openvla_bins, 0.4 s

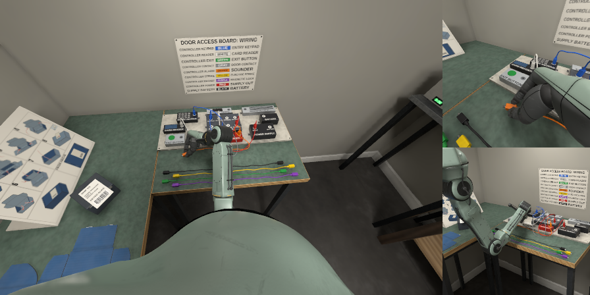R -171 19 838, -49 69 53, -37 -72 59, 3, tips 19 36 149, 22 63 150, 8 54 75, -14 51 68. Base. Head 14 53. Camera 1568, 0 -60 -80

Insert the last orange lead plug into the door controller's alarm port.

128 127 126 128 128 128 0 129 128 128 128 130 129 128 128 128 128 128 128 128 128 128 128 128
